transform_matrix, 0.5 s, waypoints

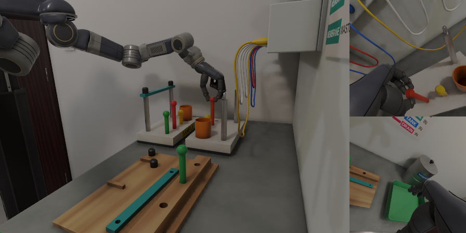R 542 -106 338, 0 0 -100, 100 0 0, 96, tips 15 -12 123, 21 106 124, 4 106 125, -13 107 122, -28 104 102. L 530 558 147, 0 1 -100, -88 -47 -1, 13, tips 14 -31 124, 24 -60 125, 3 -59 125, -10 -43 56, -22 -42 51. Base. Camera 1027 -134 312, -69 68 -27, 71 71 -4
right matrix: -0.001 1.000 -0.003 0.542 1.000 0.001 -0.001 -0.106 -0.001 -0.003 -1.000 0.338; gripper: 0.096; thumb: 0.015 -0.012 0.123; index: 0.021 0.106 0.124; middle: 0.004 0.106 0.125; ring: -0.013 0.107 0.122; little: -0.028 0.104 0.102
left matrix: 0.475 -0.880 0.002 0.530 -0.880 -0.475 0.007 0.558 -0.006 -0.005 -1.000 0.147; gripper: 0.013; thumb: 0.014 -0.031 0.124; index: 0.024 -0.060 0.125; middle: 0.003 -0.059 0.125; ring: -0.010 -0.043 0.056; little: -0.022 -0.042 0.051
base: 0.000 0.000 0.000

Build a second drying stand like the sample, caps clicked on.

right matrix: 0.000 1.000 -0.004 0.543 1.000 0.000 -0.002 -0.105 -0.002 -0.004 -1.000 0.339
left matrix: 0.476 -0.880 -0.007 0.530 -0.880 -0.476 0.003 0.558 -0.006 0.004 -1.000 0.131; gripper: 0.000; thumb: 0.019 -0.068 0.106; index: 0.020 -0.041 0.117; middle: 0.005 -0.039 0.114
